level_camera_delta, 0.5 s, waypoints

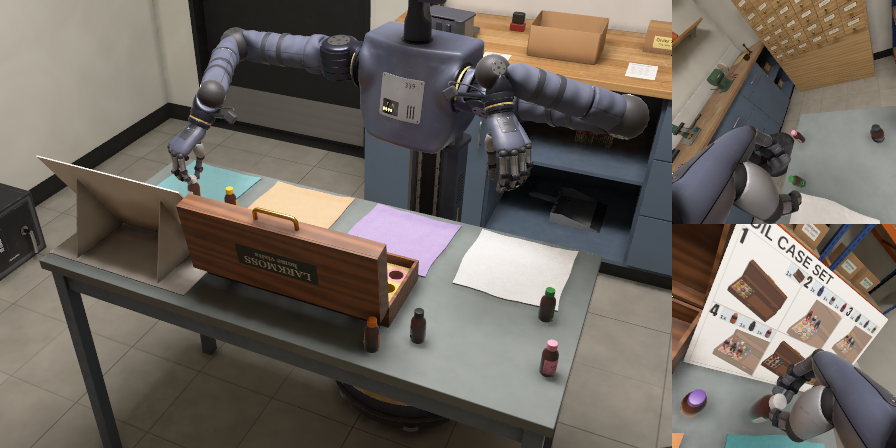R -392 936 1628, 0 100 0, -71 0 -71, 12, tips 15 30 124, 24 58 126, 6 56 125, -10 43 56, -22 42 51. L 328 763 1301, 0 100 0, -25 0 97, 36, tips 15 -22 125, 21 -73 125, 4 -73 125, -13 -73 122, -28 -74 110. Base. Camera 1885, -1 56 83, 100 1 0

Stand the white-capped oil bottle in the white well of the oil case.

R569459459501493500488t502517495i498489496m500494497r500500500l500500500 L500500500500500500501t500501500m500500500r500499500l500500500
